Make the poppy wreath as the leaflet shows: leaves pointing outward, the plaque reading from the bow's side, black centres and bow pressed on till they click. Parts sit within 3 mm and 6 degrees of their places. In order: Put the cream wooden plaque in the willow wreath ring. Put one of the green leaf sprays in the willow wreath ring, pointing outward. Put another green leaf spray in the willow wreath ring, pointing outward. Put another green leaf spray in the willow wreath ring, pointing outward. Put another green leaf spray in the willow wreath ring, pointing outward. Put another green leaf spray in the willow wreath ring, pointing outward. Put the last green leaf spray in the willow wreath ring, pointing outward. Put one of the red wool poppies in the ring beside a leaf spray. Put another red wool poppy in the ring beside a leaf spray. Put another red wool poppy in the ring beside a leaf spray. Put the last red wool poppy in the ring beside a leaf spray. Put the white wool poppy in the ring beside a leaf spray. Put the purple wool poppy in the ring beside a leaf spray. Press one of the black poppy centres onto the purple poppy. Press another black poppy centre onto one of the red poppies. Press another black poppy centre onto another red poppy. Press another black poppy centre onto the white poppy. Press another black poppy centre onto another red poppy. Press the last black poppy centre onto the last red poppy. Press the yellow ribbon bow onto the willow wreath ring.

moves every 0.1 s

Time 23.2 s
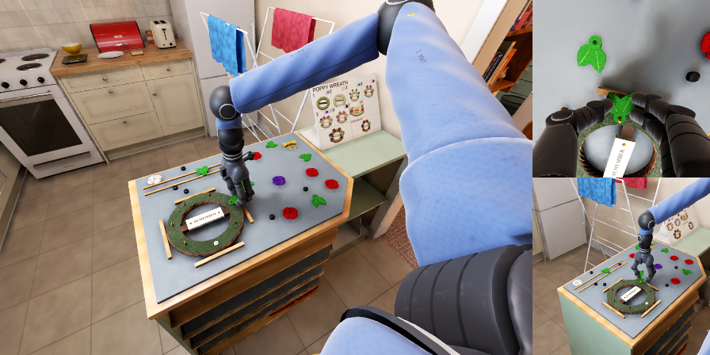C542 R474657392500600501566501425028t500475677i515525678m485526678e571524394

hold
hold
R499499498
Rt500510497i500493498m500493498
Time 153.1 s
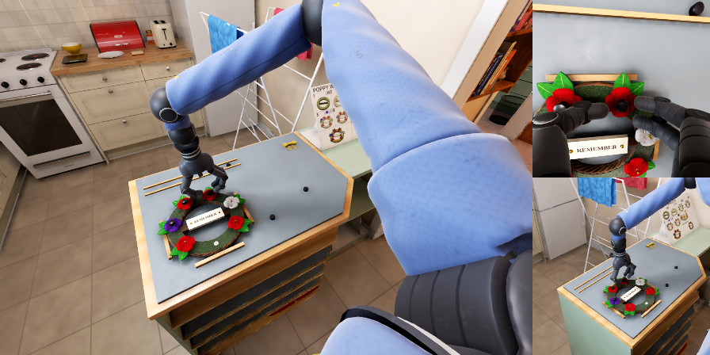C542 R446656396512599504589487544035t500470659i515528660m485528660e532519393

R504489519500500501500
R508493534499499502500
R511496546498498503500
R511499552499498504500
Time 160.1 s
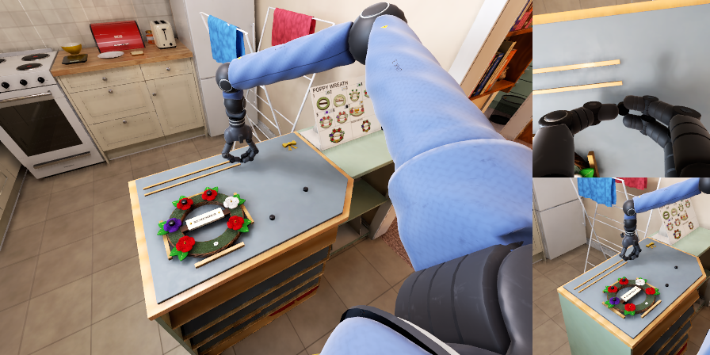C543 R472657443502600500594498534006t500485658i515512660m485514660e561530397

R494487437499520498500m500496499
R494490435499521498500t500504498i500496498m500496498
R493493436499520498500t500505498m500495498e502501500
R493495435498520498500i500495498e495488498
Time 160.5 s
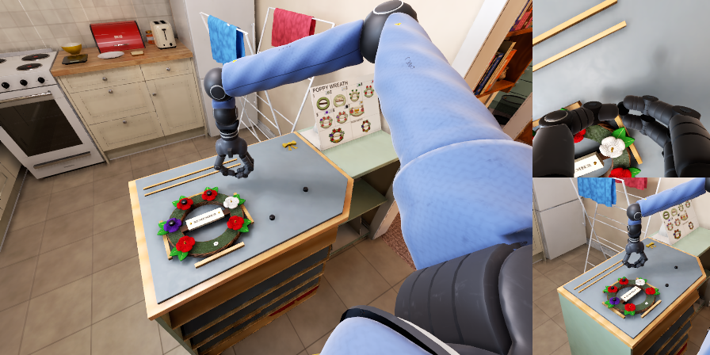C542 R470653412504600500600496500005t500485658i515512660m485513660e566529396

R493497435499520498500t500506497i500495497m500495497e490485498
R494500440499518498500t500507497i500494497m500494497e489495500
R496503450499515498500t500507496
R497505464499510499500
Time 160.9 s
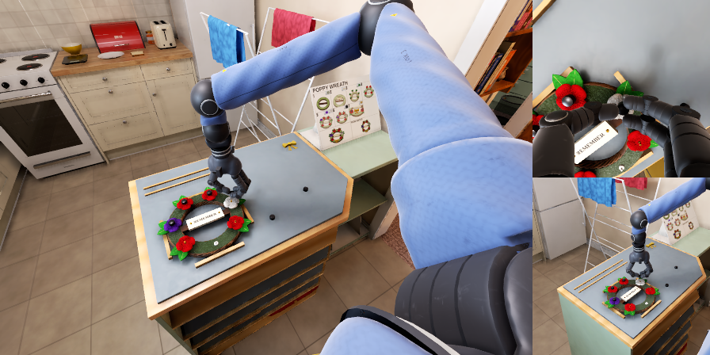C542 R468653389507600499597493475005t500485658i515512660m485513660e562524396

R498506478498505499500t500508495i500493496m500493496
R498504489498502500500
R499501495499501500500t500507496i500494497m500494497
hold
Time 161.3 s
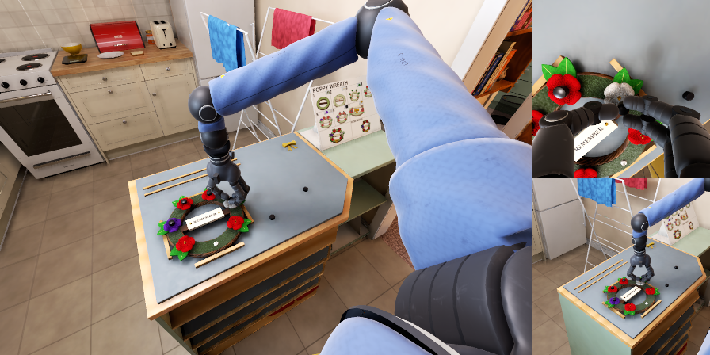C542 R468655385507600498596493472005t500485658i515512660m485513660e561526396

hold
hold
R499499500500500501500
R499500502500500502500
R499500504501500502500
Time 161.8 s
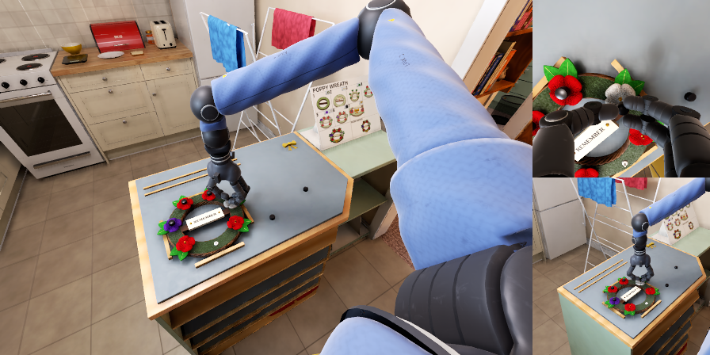C542 R468655386506600498596494472005t500485658i515512660m485513660e562527396

R499501504501500503500
R498501503
R499501501500500502500
R499501500
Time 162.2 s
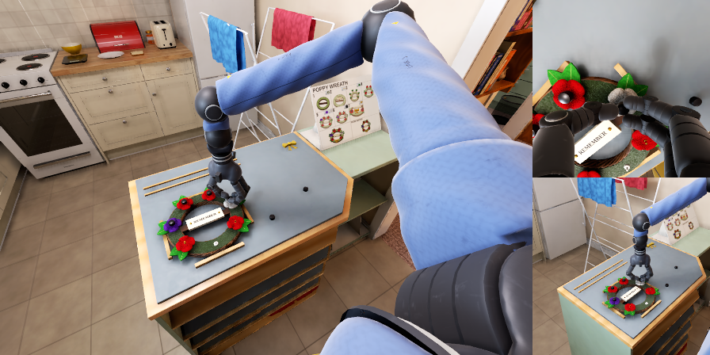C542 R467656387502600498596498472005t500485658i515512660m485513660e565528396

R500503499
R500504499
R500504499
R500506498t500508496i500493497m500493497
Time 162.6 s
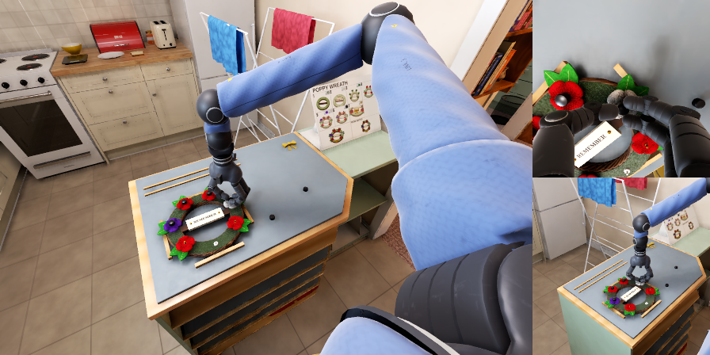C542 R467658388502600498596498472005t500485658i515512660m485513660e565530397

R499505498t500507497i500494497m500494497
R499507499t500508496i500493497m500493497
R500509499t500509495i500492496m500492496
R499499499i500491496m500491496
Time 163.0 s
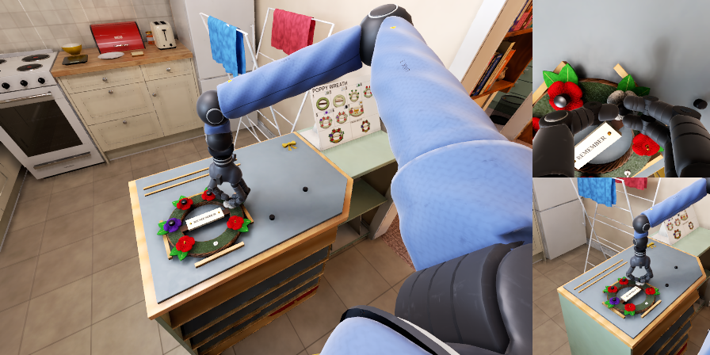C542 R467659388502600498596498472005t500485658i515512660m485513660e564530397

hold
hold
R500500498t500509495
hold
hold
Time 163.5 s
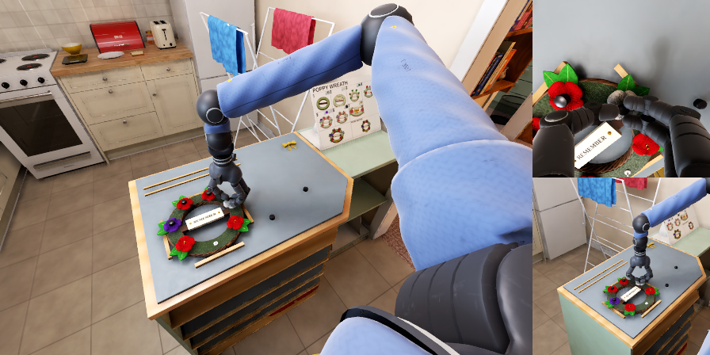C542 R467659388502600498596498472005t500485658i515512660m485513660e565530397

R500499498
R500498498
R500496498
hold
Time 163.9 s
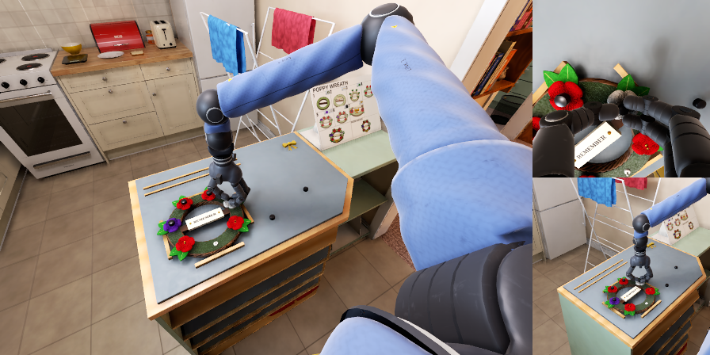C542 R467658388502600498596498472005t500485658i515512661m485513661e565530396

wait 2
Rt500507496i500493496m500493496
R500499499t500502499i500498499m500498499
Rt500499500i500501500m500501500
Rt500498500i500502500m500502500
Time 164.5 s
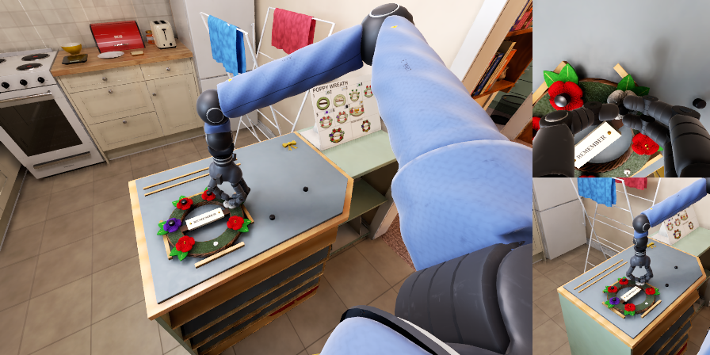C542 R467658388502600498596498472005t500485658i515512661m485513661e565530396

Rt500496500i500504500m500504500
Rt500495500i500505500m500505500
Rt500488501i500512500m500512500
Rt500489501i500512500m500512500
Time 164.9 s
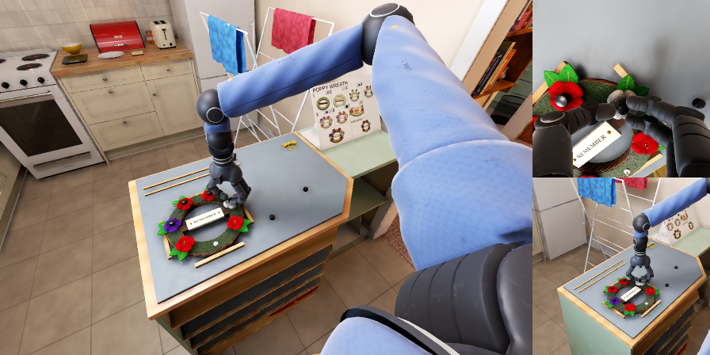C542 R467658388502600498596498472013t500481658i515516661m485517661e565530397

hold
R499498498t500497499
Rt500499499m500501499
Ri500501499
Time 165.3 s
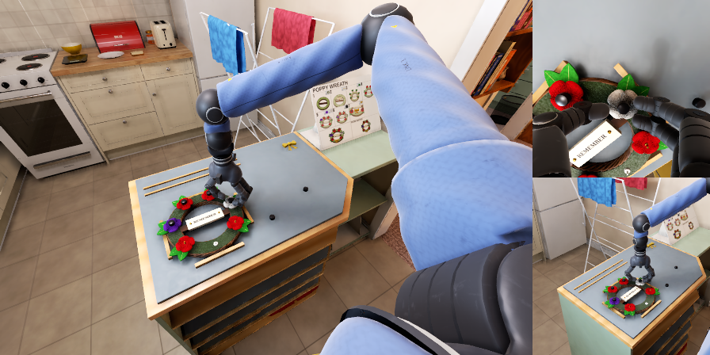C542 R467658388502600498596498472034t500471658i515527660m485527660e565530396

R500499499
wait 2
R500492499
R502485498
R513484494
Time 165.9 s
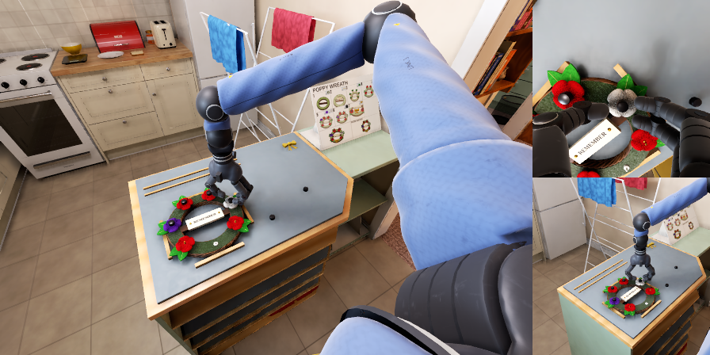C542 R467656388502600498596498472034t500471658i515528660m485527660e566528396

R527488489501501500500
R542493485e543499492
R551497483500502500500e553503489
R554503482500502500500e556506486
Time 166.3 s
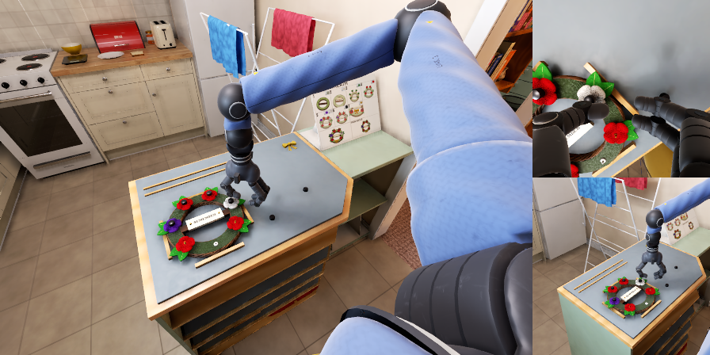C542 R482652383501600499596499470034t500471658i515528660m485527660e584528393

R551509482501502500500
R540515485
R528519490
R515517494
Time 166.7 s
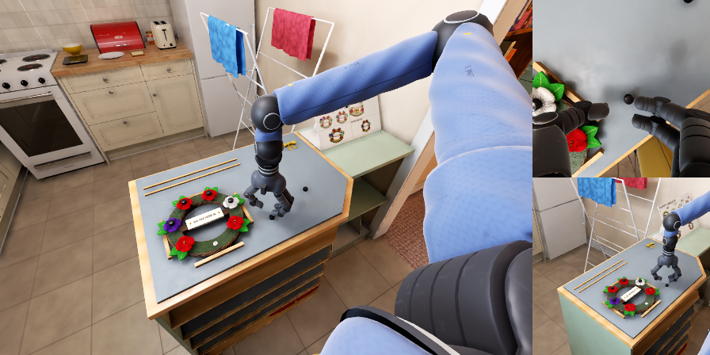C542 R503659377500600500595500468034t500471658i515528660m485527660e601533388

R506511497
R501504499500501500500
hold
R500499498500500500500
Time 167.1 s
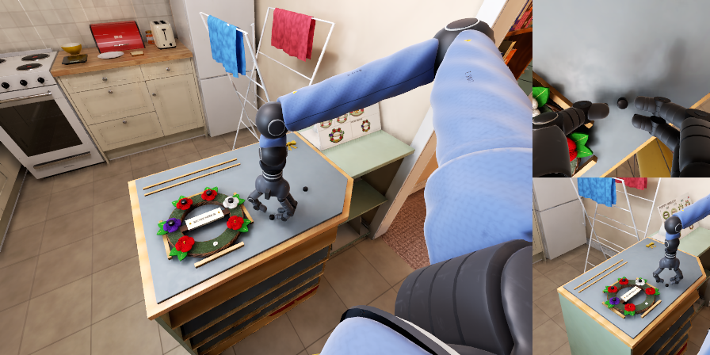C542 R505662376500600500595500467034t500471658i515528660m485527660e603535388

hold
hold
hold
R499505499t500505500i500495500m500495500
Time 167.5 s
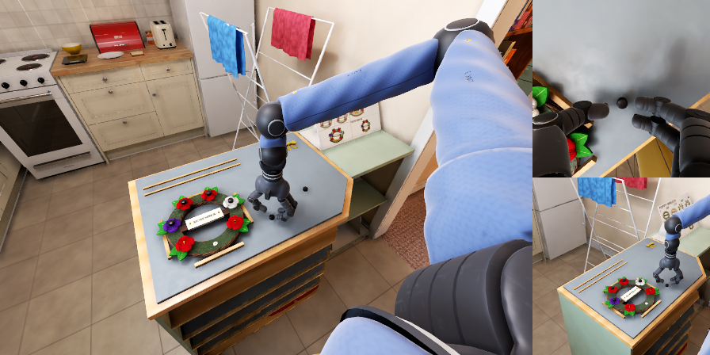C542 R504662376500600500595500468034t500471658i515528660m485527660e603535388

R499511499
R499512499
R499510499t500503500i500495500m500495500e500504501
R500506498i500495500m500495500
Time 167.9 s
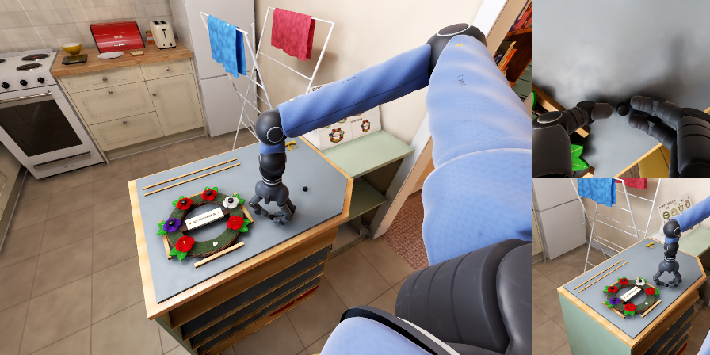C542 R504667376501600500595499468024t500476658i515523660m485522660e601538389

R499501498t500502500
Rt500503500i500495500m500495500
R500499499t500504500i500495500m500495500
R500499499t500504500
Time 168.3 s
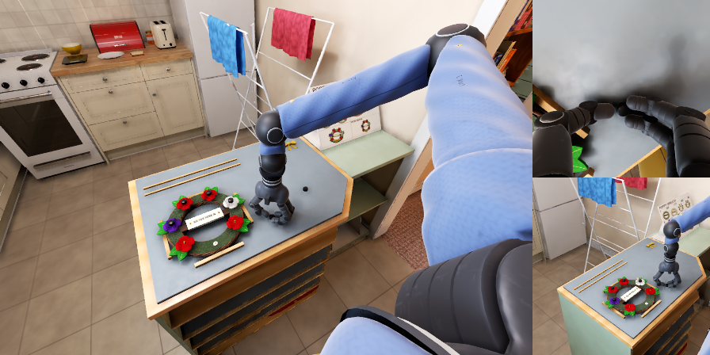C542 R504668376501600500595499468013t500480658i515516660m485516660e601538389

Rt500504500i500495500m500495500
Rt500504500i500495500m500495500
Rt500504500i500495500m500495500
Rt500499500i500501500m500495500
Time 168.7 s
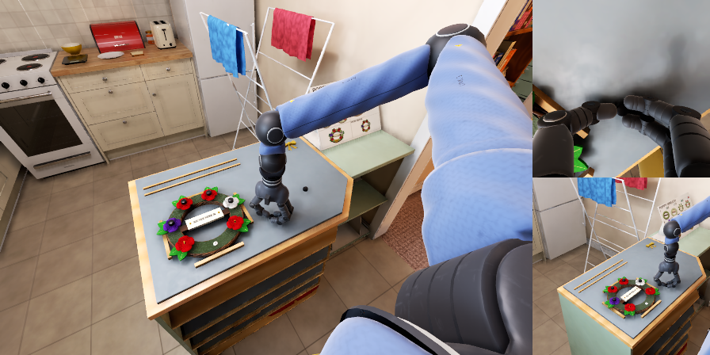C542 R504668376500600500595499468007t500482659i515513661m485512661e601538389

R500498499t500500499i500499499m500499499
R499492499t500504497i500496498m500497498
R497485498t500508496i500493497m500495497
R487479492i500494497m500495497
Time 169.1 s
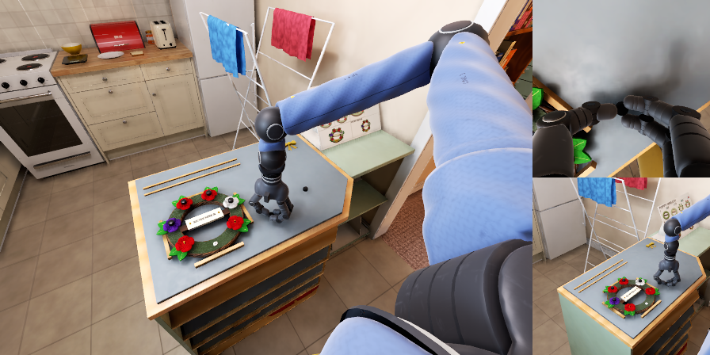C542 R503664376500600500595500468006t500483658i515513660m485511660e601536388

R473476486500500499500i500493497m500494497
R458478479e453484514
R448482474499500498500t500507497i500492496e438484516
R444486471499500498500t500508496m500493496e432488514
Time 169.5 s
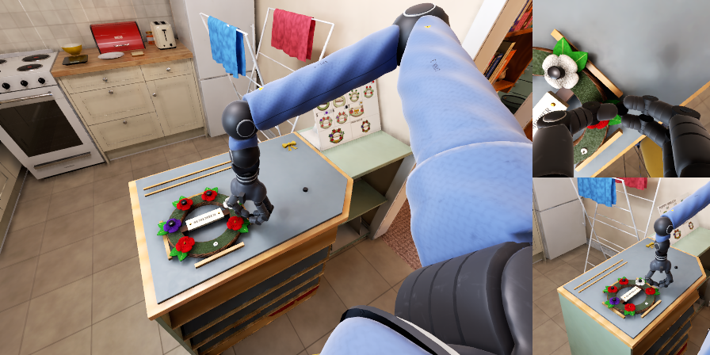C542 R484656366503600499595497468006t500483658i515513661m485511660e581530394

R444490471499500498500t500509496i500491495m500492496e433492511
R443491471e432494507
R443493470499500499500e433497504
R443496470499500499500t500510495i500490494e432500500
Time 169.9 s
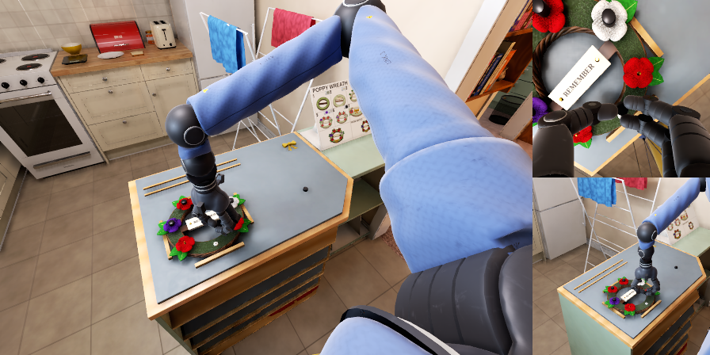C542 R463653355505600499594495467005t500484658i515513661m485509660e549526397

R444498471499500499500e434499496
R452501475e442488491
R462504480500500500500e453487490
R476504487500500500500e471497494
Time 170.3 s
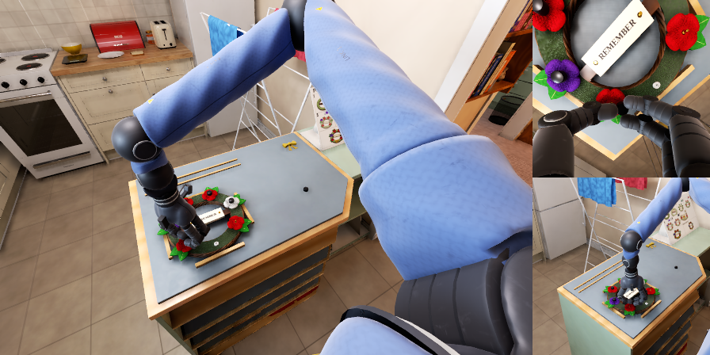C542 R442654344507600498594493467004t500484659i515513661m485509659e522521393

R488504493
R496502497
hold
R499499499i500489493m500494497
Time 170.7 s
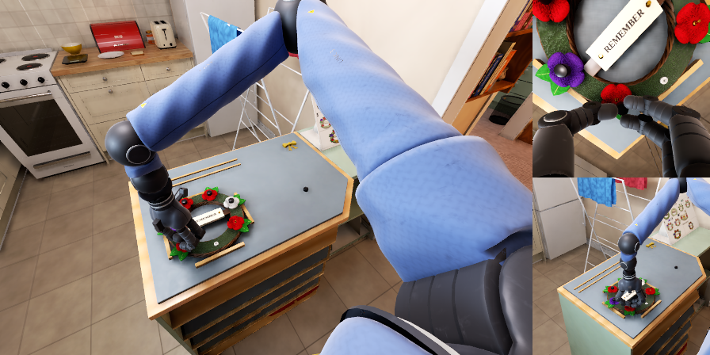C542 R439655342507600498594492467004t500484659i515513661m485509659e517522392

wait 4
R500499499
hold
R500499499
hold
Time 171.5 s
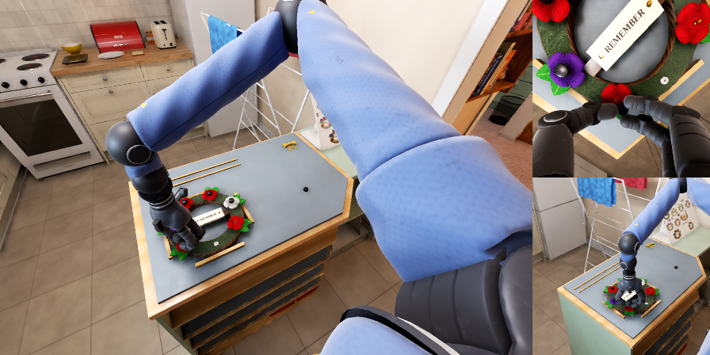C542 R439656343507600498594493467004t500484659i515513661m485509659e518522392

hold
R499499500
R498500502t500509495i500488492m500495498
R497501503
R497501503
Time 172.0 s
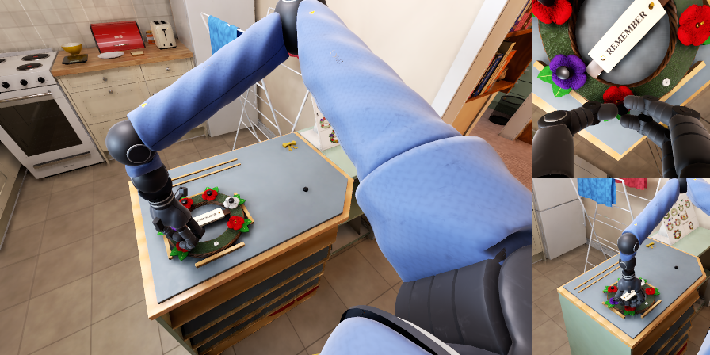C542 R438656344507600498594493467004t500484659i515513661m485509660e518523392

R498501502
R499501501
R499502500
R499504499
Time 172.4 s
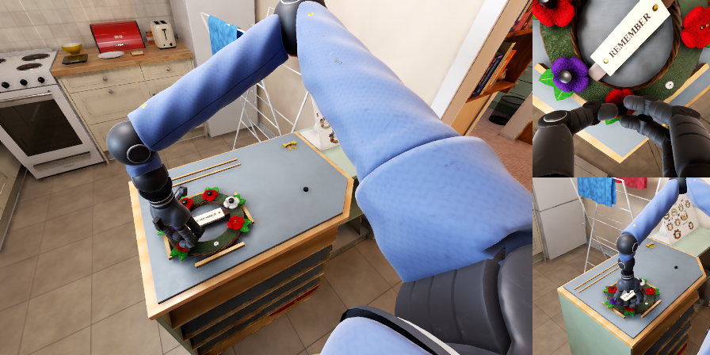C542 R438657345507600498594493467004t500484659i515513661m485509660e517524392

R500505499
R500504499
R500504499
R500506499
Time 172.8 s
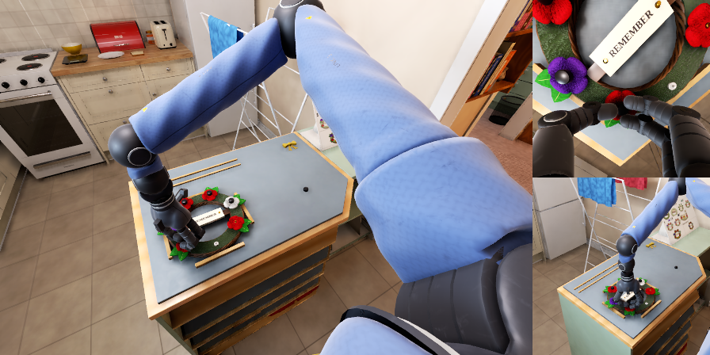C542 R438659345507600498594493467004t500484658i515513660m485509659e517525393

R500508499
R500509499
R500499499t500510495i500490496m500494497
hold
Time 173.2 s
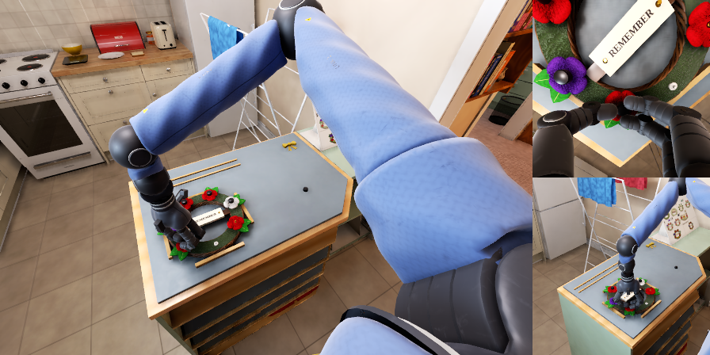C542 R438659345507600498594493467005t500483658i515513660m485509659e517525393

hold
hold
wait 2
R500498499
R500496499
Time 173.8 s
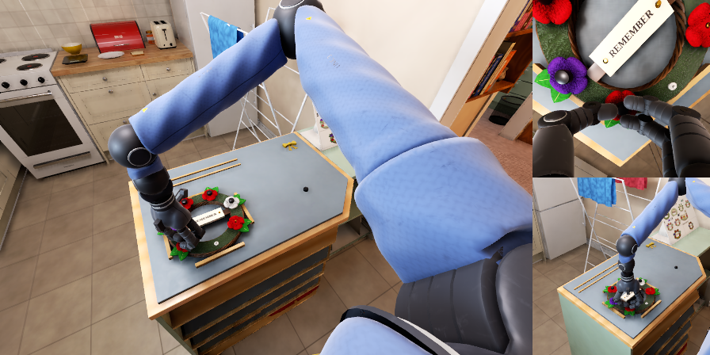C542 R438659345507600498594493467004t500484658i515513661m485509659e517525393

hold
hold
hold
R499499499t500505497i500495497m500497498
R499500499t500499500i500499500m500499500
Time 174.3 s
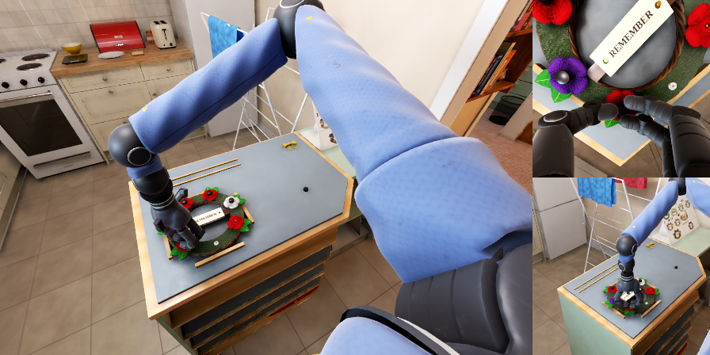C542 R438659345507600498594493467004t500484658i515513661m485509659e517525392

Rt500498500i500502500m500502500
R500498499t500497500i500503500m500503500
Rt500496500i500505500m500504500
Rt500493500i500509500m500511501
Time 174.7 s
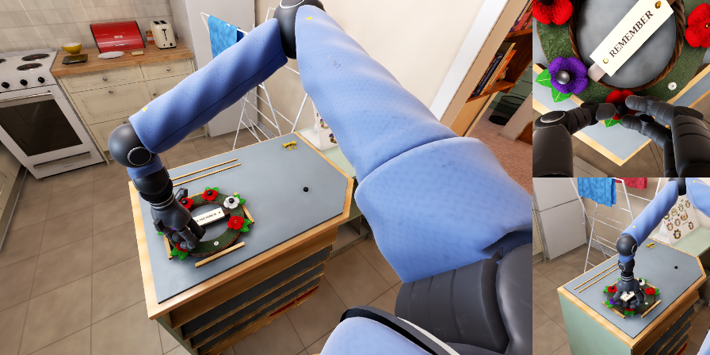C542 R438659345507600498594493467011t500480659i515516661m485512659e517525393

Rt500489501i500513500m500519501
Rt500492500i500510499m500519500
R500499498m500509500
R500496498
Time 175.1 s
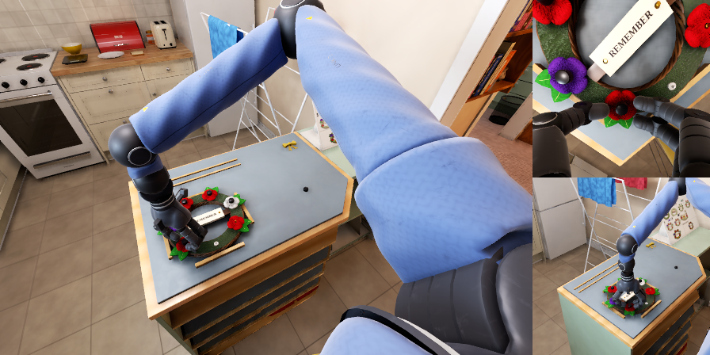C542 R438659345507600498594493467034t500471659i515527660m485529659e517525392

R500489498m500498501
R505486502
R517489510500501500500
R531493519500502501500e541495506
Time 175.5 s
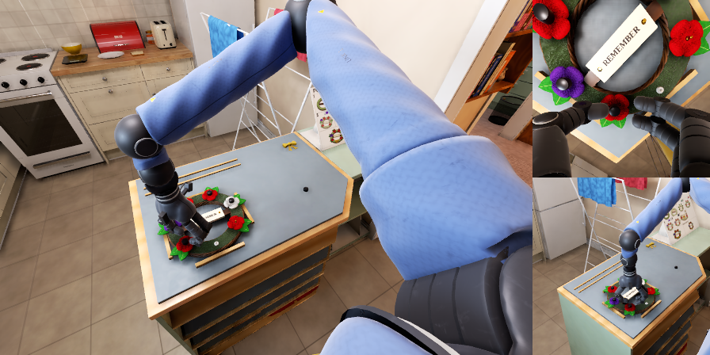C542 R442654347507600498594493467034t500471659i515528660m485528660e523522393

R542496527500503501500
R548498530501504500500
R549499530501504500500
R548498530501504501500e564502500
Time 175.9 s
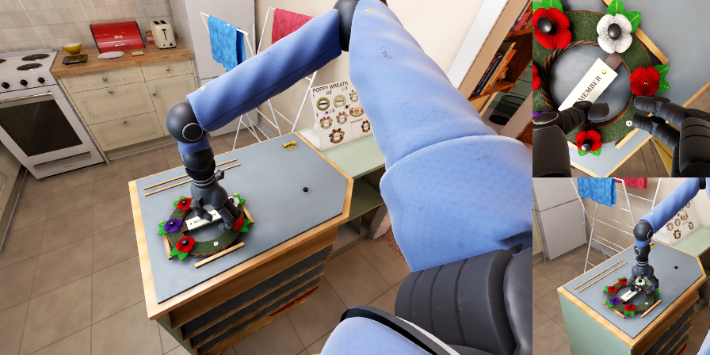C542 R461654360505600498592494462034t500471659i515528660m485527660e548522396

R549499531501504501500e563501496
R549499530501504500500e561503494
R549500530501503500500e559504491
R548500531501503500500
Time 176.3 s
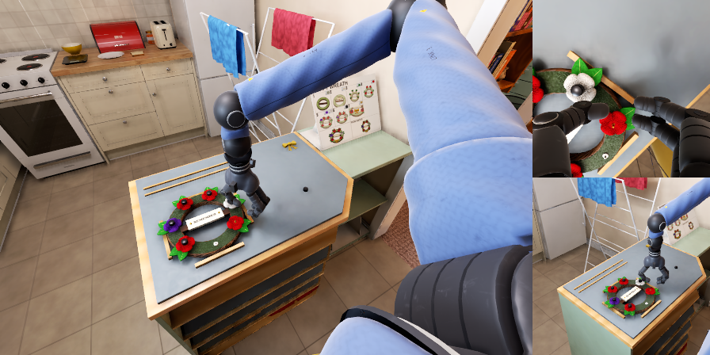C542 R485654377503600499590497456034t500471659i515528660m485527660e576522393

R549501530501504500500
R549501530501504500500e556510485
R549501531501504500500e554507482
R549502531501504500500e550510481
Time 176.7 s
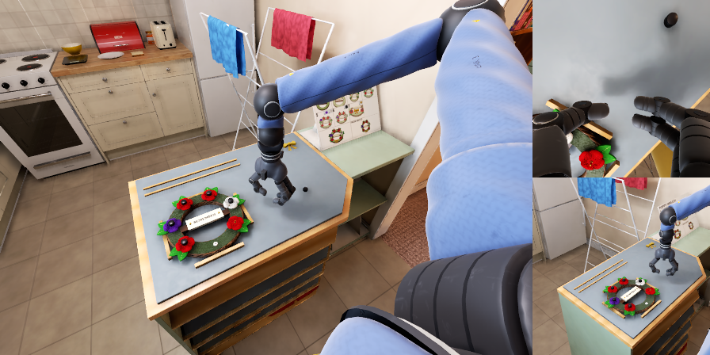C542 R504655389502600499587498451034t500471659i515528660m485527660e601526387

R549503530501504500500e548513480
R549504531501503500500e546513479
R548506530501503500500e542514479
R544507528501503500500e535512481
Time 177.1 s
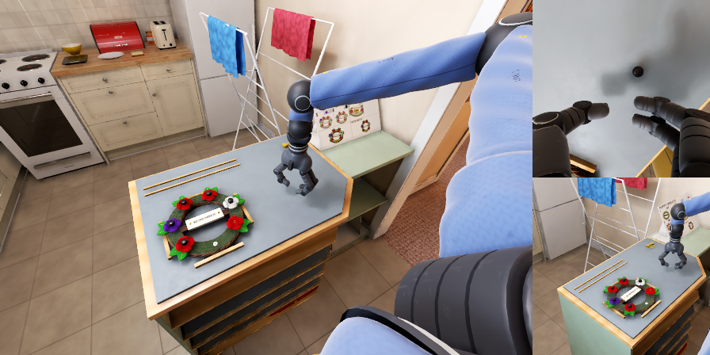C542 R525658404501600499585499447034t500471659i515528660m485527660e621531377

R537508523501503500500
R526508516
R514507509501501499500
R506504504
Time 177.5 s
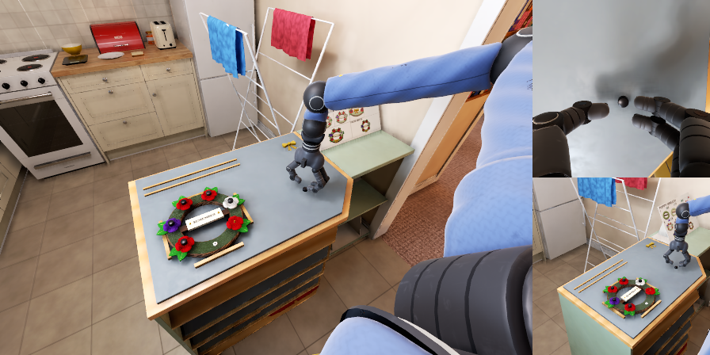C542 R537662412500600499583499444034t500471659i515528660m485527660e629535373

hold
R500499498501500500500
hold
hold
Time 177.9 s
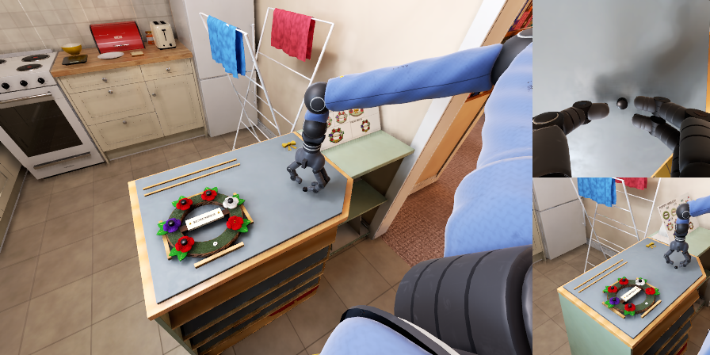C542 R538662412500600500583500444034t500471659i515528660m485527660e630536373

hold
hold
R498498499
hold
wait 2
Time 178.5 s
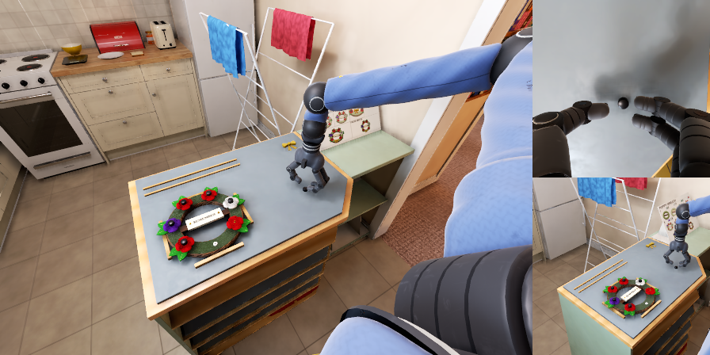C542 R538662412500600500583500444034t500471659i515528660m485527660e630536373

R500505498t500505500i500495500m500495500
R500511498
R500512499i500495500m500495500e500514502
R499509499t500503500i500495500m500495500e502516501
